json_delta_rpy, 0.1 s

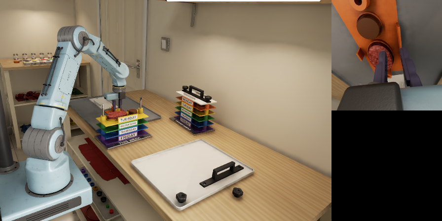R 484 269 69, -1 0 -100, -100 0 1, 22. Base. Camera -85 -870 546, 57 74 -36, 80 -60 6

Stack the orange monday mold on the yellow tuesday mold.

{"arm": {"position": {"x": -7.3, "y": 5.3, "z": -2.0}, "grip": 0.15}}
